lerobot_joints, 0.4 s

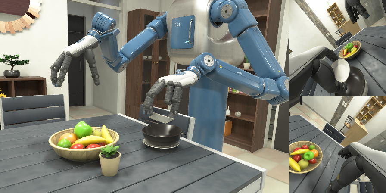R joints 50 6 -48 87 13 -91 47, 831 54 968, 0 0 -100, 100 0 0, 136, tips 21 -15 175, 30 148 177, 6 149 178, -18 150 173, -40 147 146. L joints -10 34 -5 128 9 -57 28, 626 331 869, 34 0 -94, -94 0 -34, 99, tips 21 -9 176, 34 -129 178, 9 -130 178, -15 -61 79, -31 -59 72. Torso joints 441. Camera 1182 919 1061, -62 -77 -16, -78 62 4
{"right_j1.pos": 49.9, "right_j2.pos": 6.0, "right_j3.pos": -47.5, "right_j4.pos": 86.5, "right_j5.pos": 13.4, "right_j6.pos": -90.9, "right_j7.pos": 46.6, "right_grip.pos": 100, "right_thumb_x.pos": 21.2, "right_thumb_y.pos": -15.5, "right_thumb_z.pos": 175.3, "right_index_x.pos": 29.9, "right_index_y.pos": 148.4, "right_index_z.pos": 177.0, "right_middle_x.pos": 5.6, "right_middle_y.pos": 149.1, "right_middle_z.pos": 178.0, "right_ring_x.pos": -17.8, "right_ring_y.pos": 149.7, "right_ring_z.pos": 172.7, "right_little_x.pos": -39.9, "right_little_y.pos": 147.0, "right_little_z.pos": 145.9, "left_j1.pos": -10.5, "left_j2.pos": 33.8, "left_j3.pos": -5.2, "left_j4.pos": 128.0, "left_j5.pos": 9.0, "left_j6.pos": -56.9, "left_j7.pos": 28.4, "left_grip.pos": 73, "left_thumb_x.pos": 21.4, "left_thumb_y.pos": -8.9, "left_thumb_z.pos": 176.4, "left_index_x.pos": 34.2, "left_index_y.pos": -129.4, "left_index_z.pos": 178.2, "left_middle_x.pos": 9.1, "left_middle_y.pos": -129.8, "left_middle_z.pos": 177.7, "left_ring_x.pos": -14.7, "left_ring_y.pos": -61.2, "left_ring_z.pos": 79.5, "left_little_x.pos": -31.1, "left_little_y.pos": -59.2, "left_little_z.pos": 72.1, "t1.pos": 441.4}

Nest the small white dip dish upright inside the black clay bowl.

{"right_j1.pos": 49.9, "right_j2.pos": 6.0, "right_j3.pos": -47.5, "right_j4.pos": 86.6, "right_j5.pos": 13.4, "right_j6.pos": -90.9, "right_j7.pos": 46.6, "right_grip.pos": 100, "right_thumb_x.pos": 21.2, "right_thumb_y.pos": -15.5, "right_thumb_z.pos": 175.3, "right_index_x.pos": 30.0, "right_index_y.pos": 148.4, "right_index_z.pos": 177.0, "right_middle_x.pos": 5.6, "right_middle_y.pos": 149.1, "right_middle_z.pos": 178.0, "right_ring_x.pos": -17.8, "right_ring_y.pos": 149.7, "right_ring_z.pos": 172.7, "right_little_x.pos": -39.9, "right_little_y.pos": 147.0, "right_little_z.pos": 145.9, "left_j1.pos": -11.9, "left_j2.pos": 32.1, "left_j3.pos": -6.2, "left_j4.pos": 124.8, "left_j5.pos": 6.7, "left_j6.pos": -52.6, "left_j7.pos": 28.1, "left_grip.pos": 62, "left_thumb_x.pos": 23.0, "left_thumb_y.pos": -36.6, "left_thumb_z.pos": 174.4, "left_index_x.pos": 32.9, "left_index_y.pos": -114.4, "left_index_z.pos": 178.9, "left_middle_x.pos": 9.0, "left_middle_y.pos": -116.0, "left_middle_z.pos": 176.7, "left_ring_x.pos": -15.0, "left_ring_y.pos": -61.7, "left_ring_z.pos": 79.1, "left_little_x.pos": -30.4, "left_little_y.pos": -59.1, "left_little_z.pos": 72.1, "t1.pos": 441.4}
